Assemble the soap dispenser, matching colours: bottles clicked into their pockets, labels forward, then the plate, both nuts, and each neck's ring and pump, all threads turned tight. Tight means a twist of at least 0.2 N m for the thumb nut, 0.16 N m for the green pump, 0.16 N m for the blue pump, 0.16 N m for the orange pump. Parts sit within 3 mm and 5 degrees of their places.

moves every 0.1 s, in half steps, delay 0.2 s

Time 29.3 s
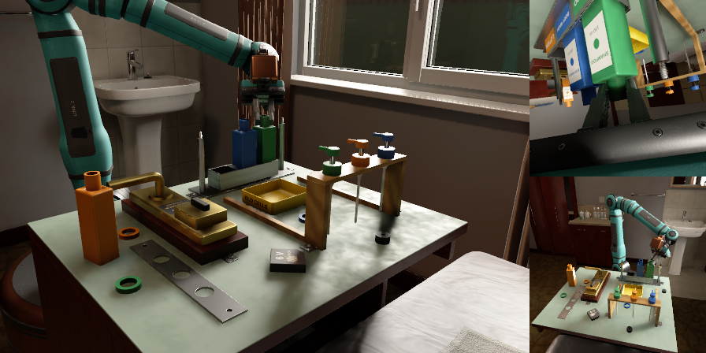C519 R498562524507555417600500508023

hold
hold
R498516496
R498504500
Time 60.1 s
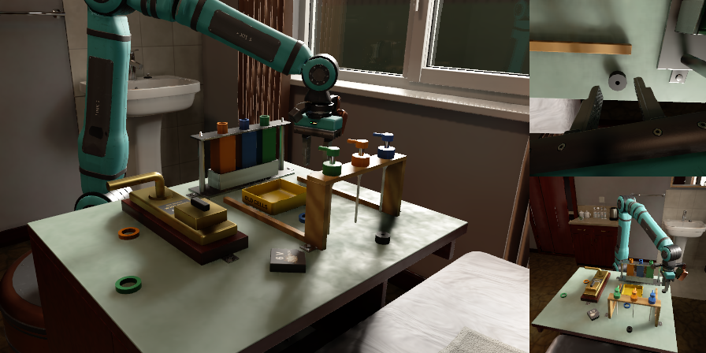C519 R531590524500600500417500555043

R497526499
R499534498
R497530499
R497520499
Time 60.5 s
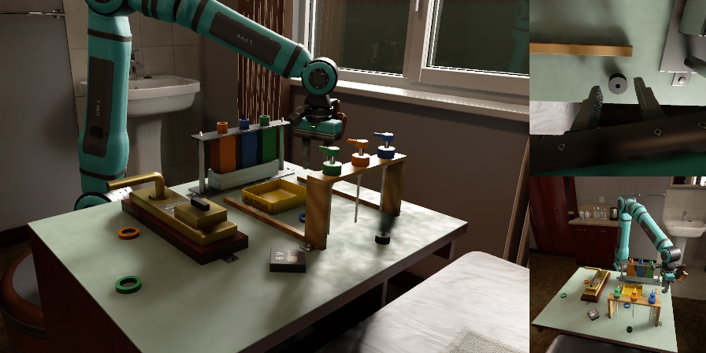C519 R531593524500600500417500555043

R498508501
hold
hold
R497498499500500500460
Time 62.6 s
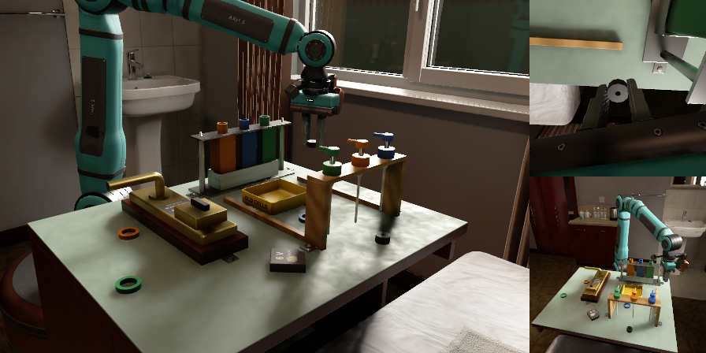C519 R527571526500600500415500552025

R424440537500482500500
R423466538500482500500
R439492531500486500500
R459504522500490500500
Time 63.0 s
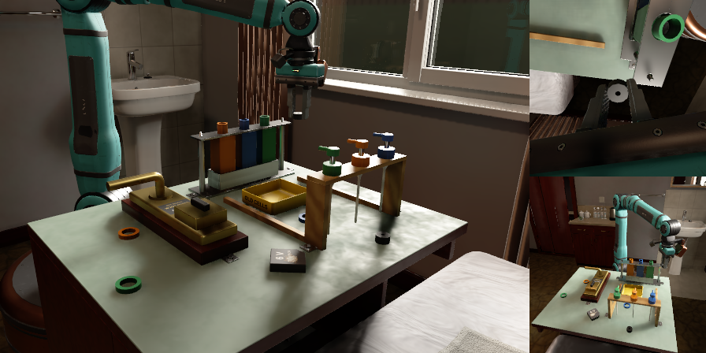C519 R516558532500600500410500544025

R478508510
hold
hold
hold
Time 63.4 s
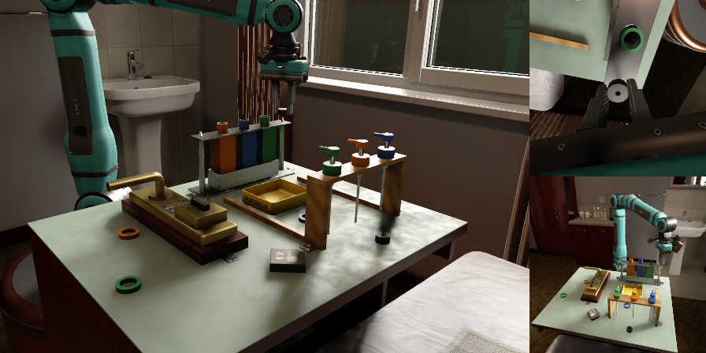C519 R510558535500600500408500539025

R496500502
R496504502
R498510501
R498514501
R498516501
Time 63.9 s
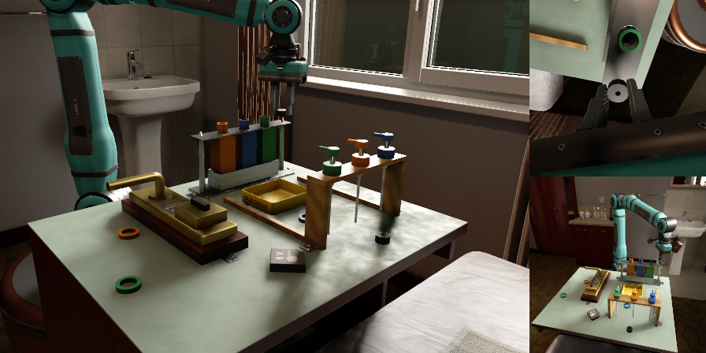C519 R509559535500600500408500539025

R498512501500498500500
R498506501
hold
R498500501500500500500
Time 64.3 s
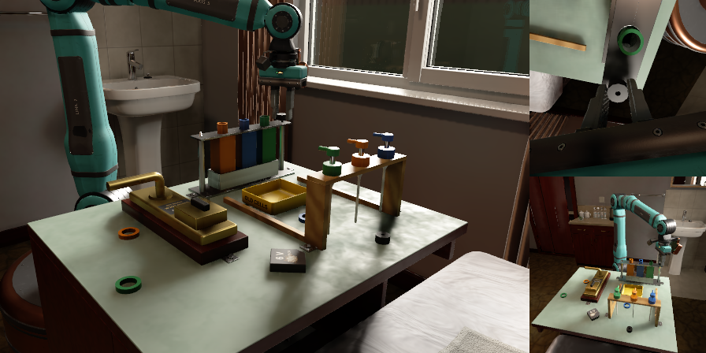C519 R509562535500600500408500539025

hold
hold
R498500501500544500500
R498500501500586500500
R498500501500620500500
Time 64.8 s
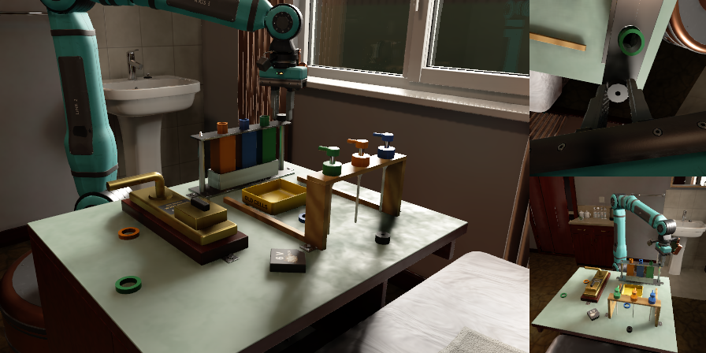C519 R509562535500600500410500543025

R497500499500630500500
R497500500500632500500
R497500501500632500500
R498500499500632500500
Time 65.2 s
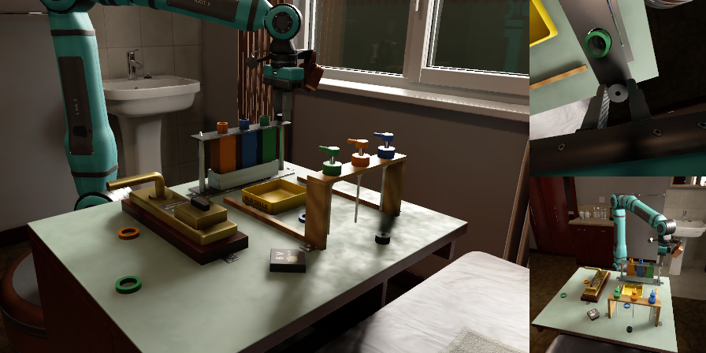C519 R509562535500600500460500592025

R498500500500634500500
R498500500500634500500
R498500498500634500500
R497500499500634500500
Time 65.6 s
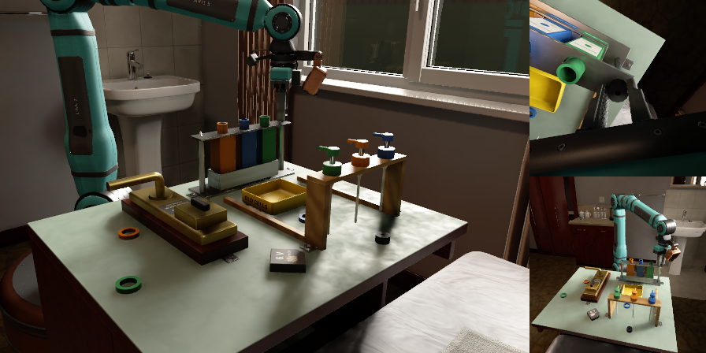C519 R509562536500600500535500594025

R499500498500634500500
R499500499500634500500
R498500499500632500500
R496500498500632500500
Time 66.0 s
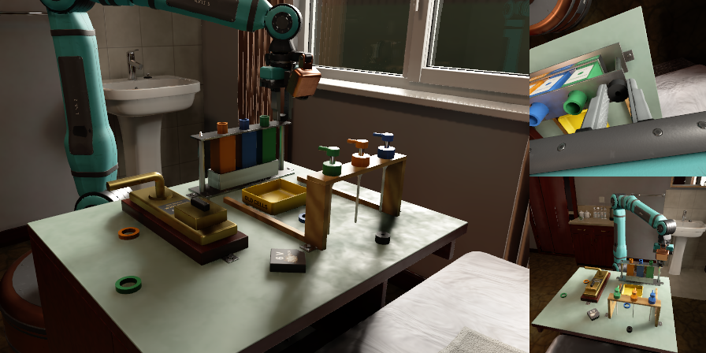C519 R509562536500600500591500542025

R497500497500634500500
R496500498500634500500
R498500498500634500500
R497500497500632500500
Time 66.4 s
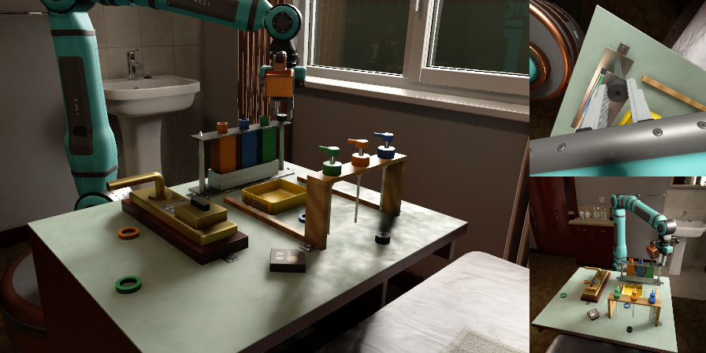C519 R510562536500600500594500467025

R496500498500634500500
R496500498500634500500
R497500498500626500500
R496500498500590500500
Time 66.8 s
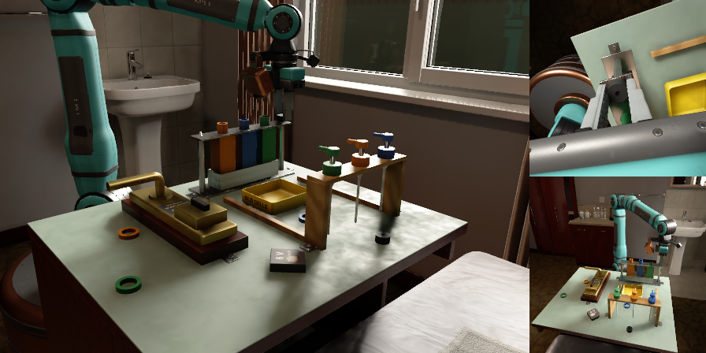C519 R510562536500600500544500410025

hold
R496500499500518500500
hold
hold
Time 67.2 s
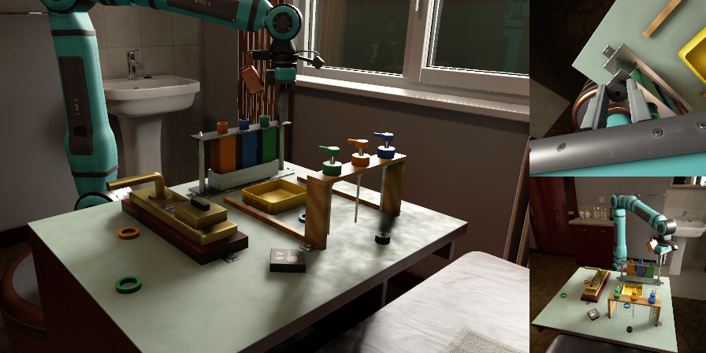C519 R510562536500600500507500400025

hold
R496500498500500500510
hold
hold
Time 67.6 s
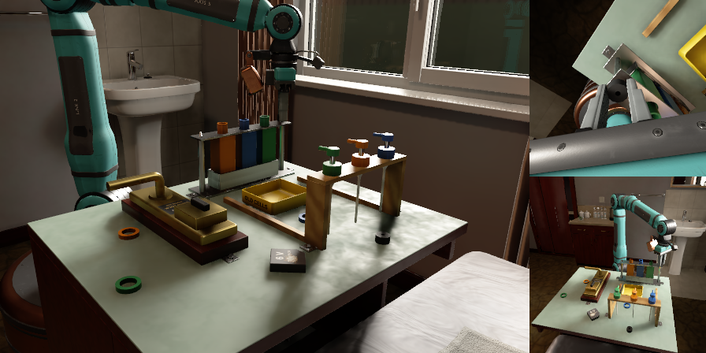C519 R510562535500600500506500400035

hold
R496498502500476500500
R496498502500432500500
R498498502500392500500
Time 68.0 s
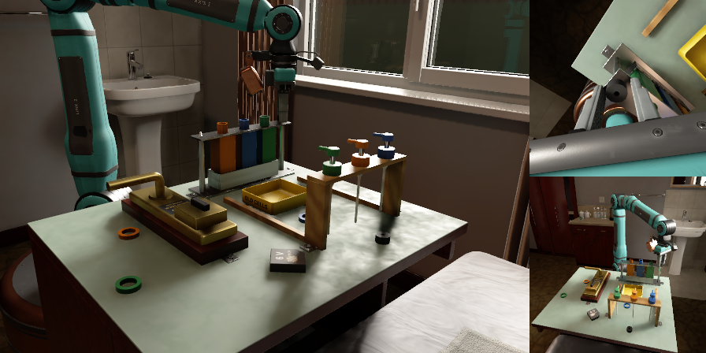C519 R510562535500600500509500400035

R498496500500370500500
R498496499500362500500
R497496501500360500500
R499498501500360500500
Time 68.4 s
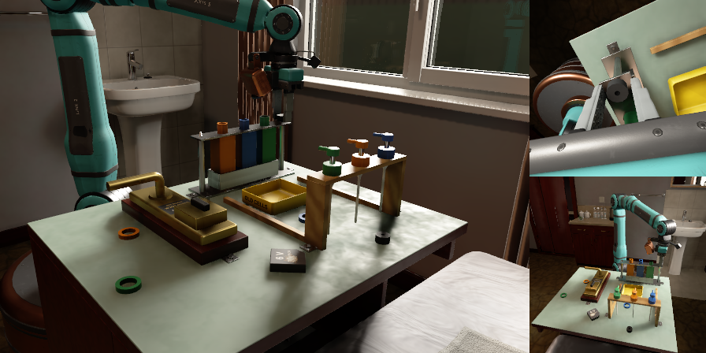C519 R509562535500600500570500428035

R498498501500360500500
R498498501501360497500
R498496500502360498500
R496496500500360498500
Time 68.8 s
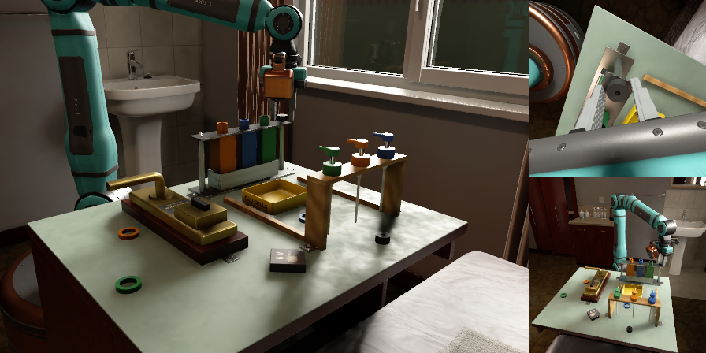C519 R510562535500600500600500502035

R498496500500360500500
R497498501500360500500
R497498500500360500500
R497498500501360499500
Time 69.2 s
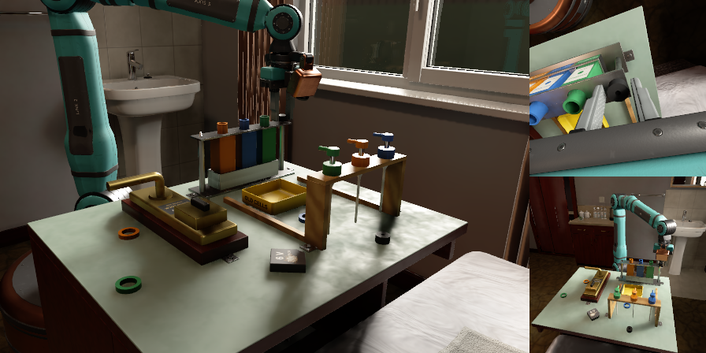C519 R510562535500600500566500575035

R497496499502360499500
R498496501502360499500
R498496500500360500500
R498498500500360500500
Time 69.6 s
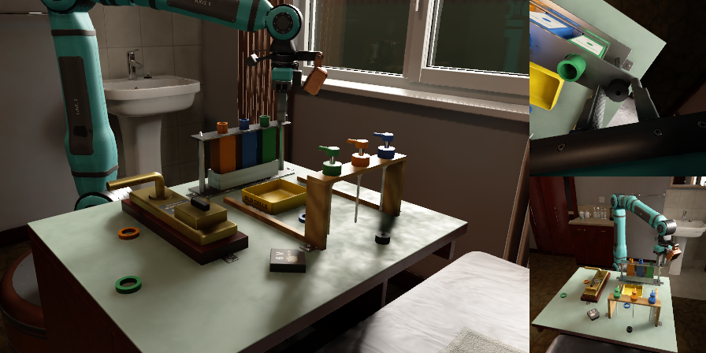C519 R510562535500600500490500600035

R498498499501360498500
R497498501501360498500
R497496500500360500500
R497496500500360500500
